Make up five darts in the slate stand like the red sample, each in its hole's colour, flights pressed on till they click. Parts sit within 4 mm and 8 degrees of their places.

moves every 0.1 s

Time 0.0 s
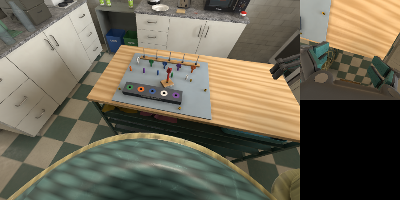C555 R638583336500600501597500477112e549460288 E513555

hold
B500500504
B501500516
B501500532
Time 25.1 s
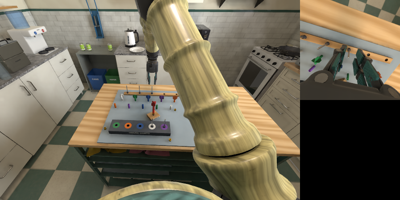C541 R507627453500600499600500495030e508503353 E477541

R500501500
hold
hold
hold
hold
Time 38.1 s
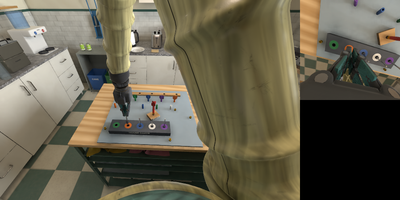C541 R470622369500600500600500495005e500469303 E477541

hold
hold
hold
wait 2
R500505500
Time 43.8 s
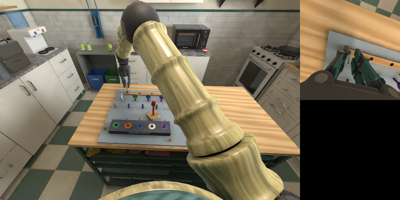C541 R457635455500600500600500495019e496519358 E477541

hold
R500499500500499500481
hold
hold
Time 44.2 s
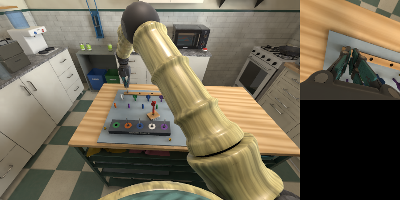C541 R457635455500600500600500496005e496519358 E477541

hold
hold
hold
R500489499
R500478498
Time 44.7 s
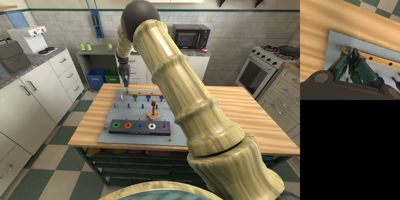C541 R457632455500600500600500496005e496518357 E477541

R499471491
R499471481
R498473466
R497478453
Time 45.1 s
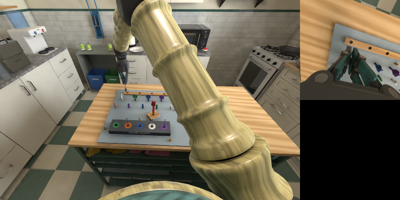C541 R457621444500600500600500496005e497506349 E477541

R496484444
R496489441
R496493440
R496496439
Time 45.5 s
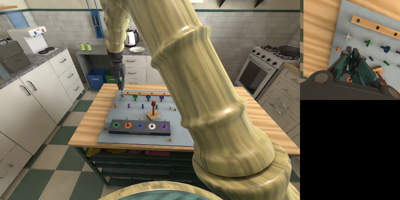C541 R455617421500600501600500496005e495489332 E477541

R497499439
R496501439e504476469
R496503440e507478473
R497504443e509481476
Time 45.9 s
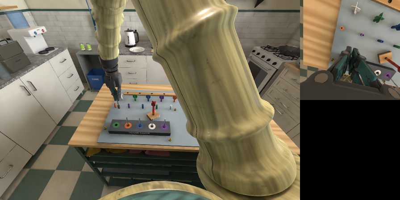C541 R454617392500600501600500496005e495478317 E477541

R496505448e510485482
R496506455e505489484
R497507466e500493487
R498508474e502496495
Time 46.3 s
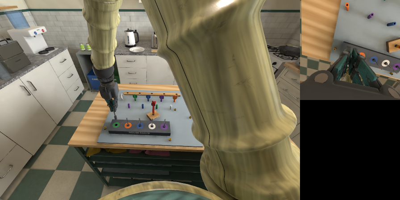C541 R452620374500600500600500496005e497473309 E477541

R499507484e505498502
R499506491e506500506
R500504496500500500500e504500505
hold
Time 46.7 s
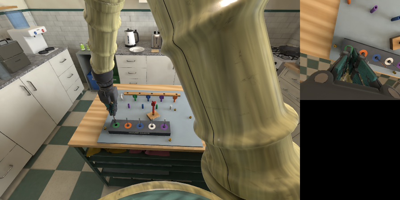C541 R452622370500600500600500496005e499472309 E477541

hold
hold
hold
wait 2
R500505500
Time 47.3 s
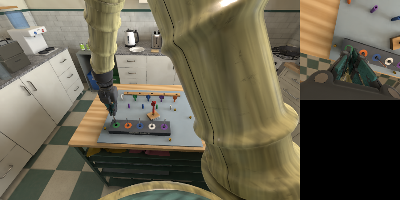C541 R452622370500600500600500496005e499472310 E477541

R500511501
R500513501
R499511501
R500509500
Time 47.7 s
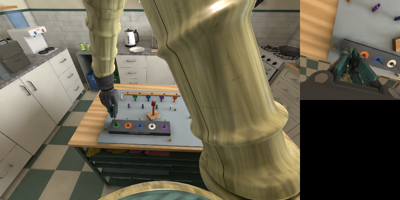C541 R452627371500600500600500496005e497475312 E477541

R500507499
R500504499
R500501500
hold
hold
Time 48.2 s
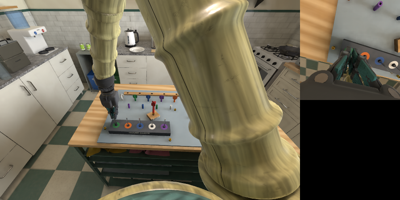C541 R452629371500600500600500496005e496476314 E477541

R500504500
R500507500
R500506500
R500503500500500500514
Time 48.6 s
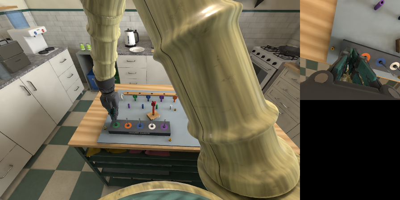C541 R452632371500600500600500496005e496477315 E477541

R500501499
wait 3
R500500500
hold
hold
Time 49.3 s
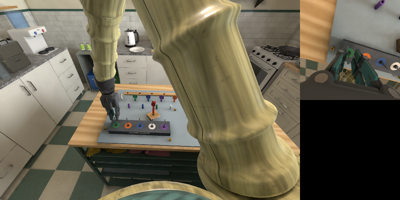C541 R452632371500600500600500496020e495477315 E477541

R500492500
R499484500500500500507
R497479499
R493479499
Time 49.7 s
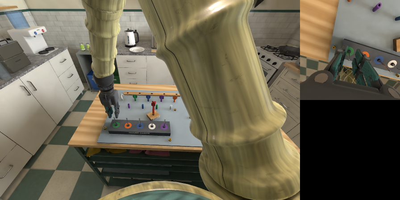C541 R452626371500600500600500496027e497474312 E477541

R484487499
R477500498e494505503
R473516497e489514514
R472529498e485521521
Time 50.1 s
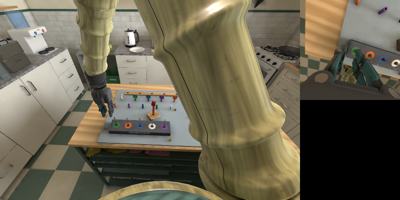C541 R443626370500600500600500496027e494476313 E477541

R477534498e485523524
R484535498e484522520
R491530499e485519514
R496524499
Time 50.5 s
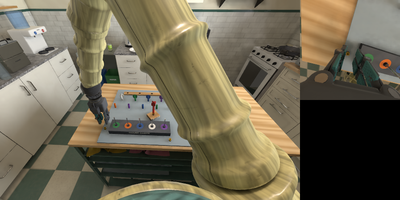C541 R435641369501600500600499496027e487486321 E477541

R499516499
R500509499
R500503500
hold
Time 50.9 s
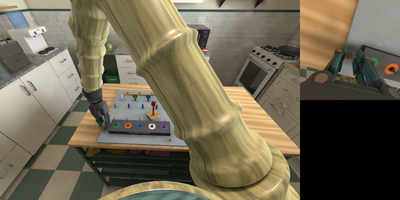C541 R435646369500600500600500496027e485489323 E477541

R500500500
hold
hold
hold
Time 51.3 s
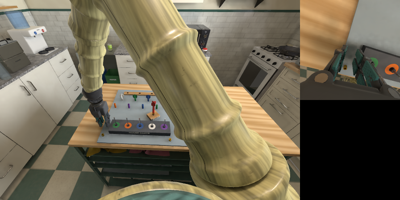C541 R435646369500600500600500496027e485489323 E477541

hold
R500500495e502499500
R500500489e503497499
R500499483e504495498
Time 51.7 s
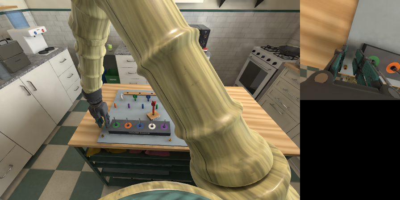C541 R434646366500600500600500496027e485488322 E477541

R500499480e502495495
R499500484e500497495
R499500490e501498499
R499500495e502499501
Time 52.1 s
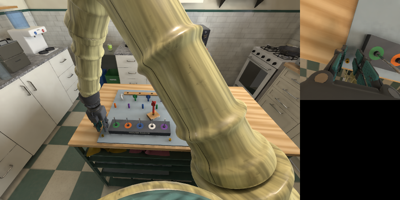C541 R434646360500600500600500496027e486487321 E477541

R500500499e502500501
Re501500501
hold
hold
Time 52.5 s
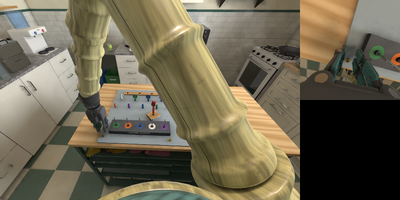C541 R434646360500600500600500496027e486487321 E477541

hold
R500506493500501500493e500503503
R500513487e499506506
R500514490e496507506
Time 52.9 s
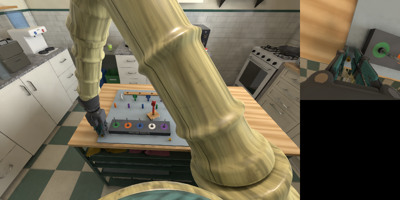C541 R434649356500600500600500495020e486488322 E477541

R500511496
R500507499
R501504500
hold
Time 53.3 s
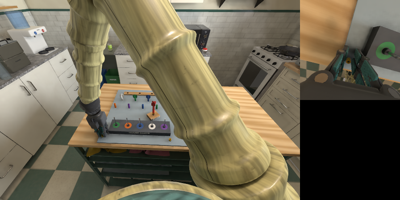C541 R434652356500600500600500495020e485490324 E477541

hold
R499500500500500500480
hold
hold
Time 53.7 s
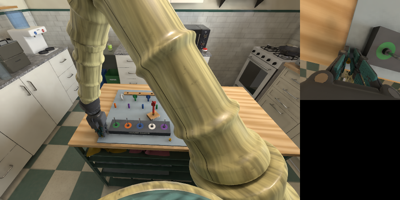C541 R434652356500600500600500495013e484490324 E477541

hold
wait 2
R500494500
R501487500
R501480500500501500500
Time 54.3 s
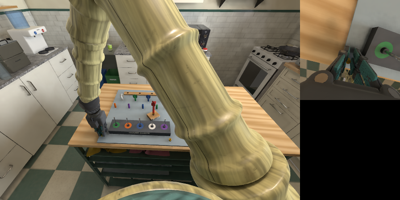C541 R434649356500600500600500495013e486488323 E477541

R502475501500503500500
R506466504500507500500
R511459508500512500500
R519458513500517500500
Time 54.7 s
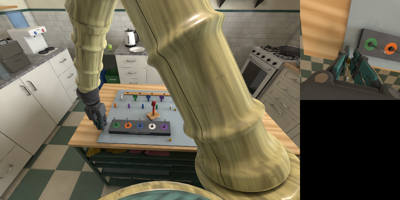C541 R437635358500600501599501484013e494479317 E477541

R525462517499519499500
R527472519499520499500e522485492
R526482519500520499500e516489494
R523489517500518499500e509493495
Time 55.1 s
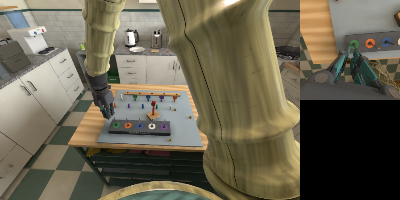C541 R448622366500600500589500455013e503472312 E477541

R518493513500515499500
R512496508500510500500
R507498505501505500500
R503500503
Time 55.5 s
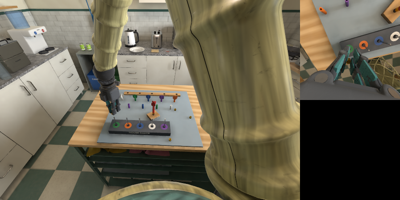C541 R454620370500600500581500442013e505470311 E477541

R501500501500501499500
hold
R499500500500500500500
hold
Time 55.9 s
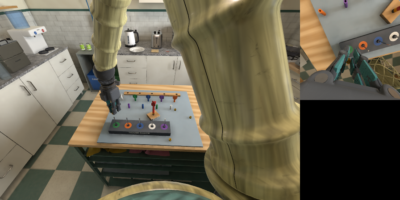C541 R455620370501600500580499441013e504470311 E477541

hold
hold
R499508498
R499515498
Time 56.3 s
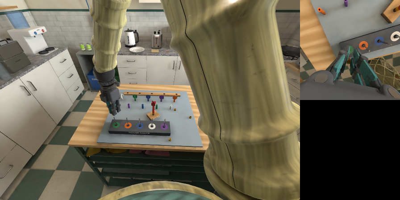C541 R454622370500600500581500441013e504471312 E477541

R499515499
R500510500
R501508499
R500508499
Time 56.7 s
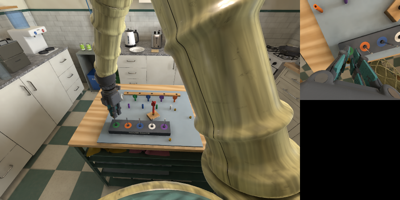C541 R454627370500600500580500441013e501473314 E477541

hold
hold
hold
hold
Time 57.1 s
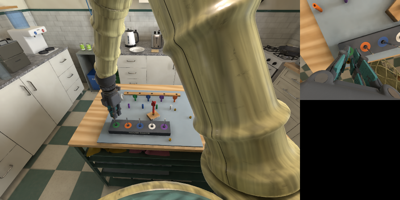C541 R454628370500600500581500441013e500474315 E477541

R500506500
R500514500
R500520500
R500523499
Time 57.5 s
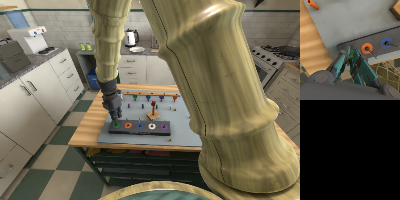C541 R454635370501600500580499441013e498477317 E477541

R500522499
R500520500
R500513500
R500507500500500501513
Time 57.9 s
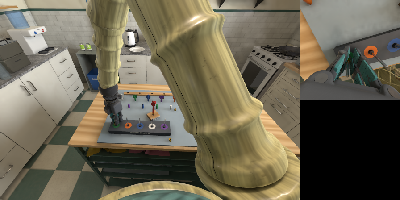C541 R454642370500600500581500441013e494482321 E477541

R500502500
hold
R500500499
hold
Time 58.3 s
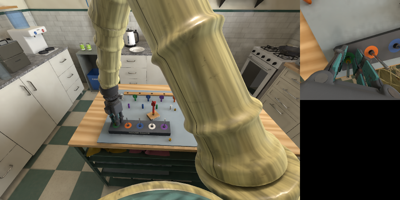C541 R454642370500600500581500441026e495482322 E477541

hold
hold
R500492500
R501484501
R505480507
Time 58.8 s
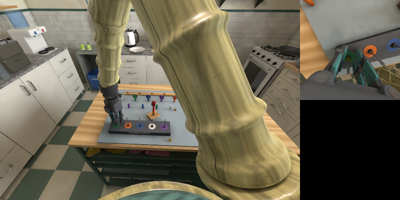C541 R455639370500600500581500441026e496480320 E477541

R512481515
R522484528500502500500e524494509
R532486536500503500500e528496516
R539489539500505500500e529498517
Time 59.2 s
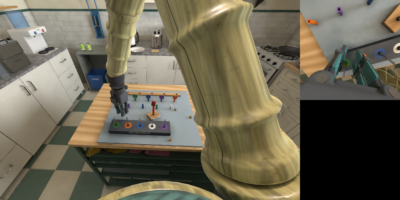C541 R464631381499600500579501439026e506477324 E477541

R544492538500507499500e529500517
R548496536500508499500e528502517
R550498534500509500500
R552500531501510500500
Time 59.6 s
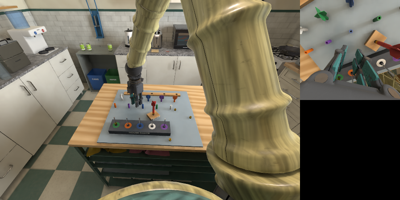C541 R485629397499600499571500430026e520477332 E477541

R554501528501510499500
R556503524500511499500
R557505520500512499500e528504513
R558508516501511499500
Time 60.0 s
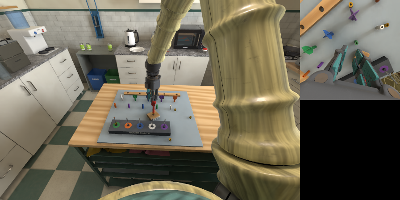C541 R510631409500600499558500419026e533479338 E477541

R558510512501511499500
R558512506500511499500
R555514501500510500500
R549516496501508500500
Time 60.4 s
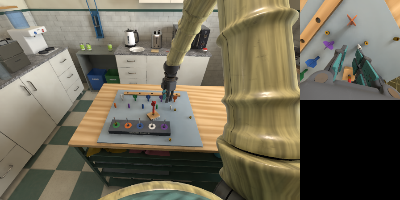C541 R533635412500600499546500411026e546481343 E477541

R541517491501507499500
R529516488500506499500e514505506
R518514488500505499500e510505505
R511511490500503499500
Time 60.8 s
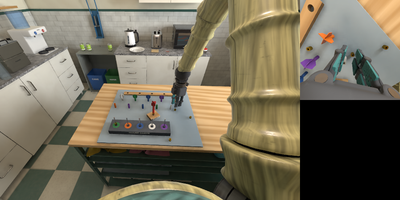C541 R550644407499600500535500406026e554483345 E477541

R505507494
R501503497
hold
hold
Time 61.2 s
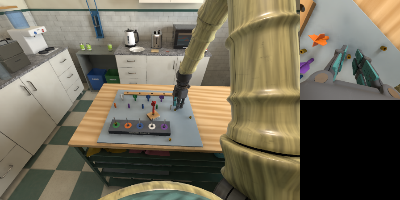C541 R552646406500600500535500406026e554484346 E477541

hold
hold
R501506499500500500494
R502512499
R501514500
